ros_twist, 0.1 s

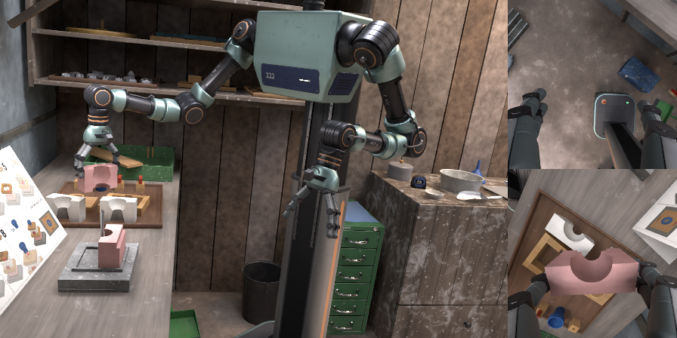R 528 -403 974, 0 0 -100, 100 5 0, 104, tips 0 -61 146, 12 60 147, -12 60 147. L 270 250 977, 30 0 -95, 0 -100 0, 126, tips 0 75 145, 12 -74 147, -12 -74 147. Base. Camera 1103 849 1377, -69 -68 -26, -71 69 10

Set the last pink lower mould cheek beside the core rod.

right_twist: {linear: {x: 0.000, y: 0.000, z: 0.000}, angular: {x: 0.00, y: 0.00, z: 0.00}}
right_gripper: {position: 0.089}
right_thumb: {thumb_x: 0.000, thumb_y: 0.000, thumb_z: 0.000}
right_index: {index_x: 0.000, index_y: 0.000, index_z: 0.000}
right_middle: {middle_x: 0.000, middle_y: 0.000, middle_z: 0.000}
left_twist: {linear: {x: 0.000, y: 0.000, z: 0.000}, angular: {x: 0.00, y: 0.00, z: 0.00}}
left_gripper: {position: 0.126}
left_thumb: {thumb_x: 0.000, thumb_y: 0.000, thumb_z: 0.000}
left_index: {index_x: 0.000, index_y: 0.000, index_z: 0.000}
left_middle: {middle_x: 0.000, middle_y: 0.000, middle_z: 0.000}
cmd_vel: {linear: {x: 0.010, y: -0.011}, angular: {z: 0.59}}
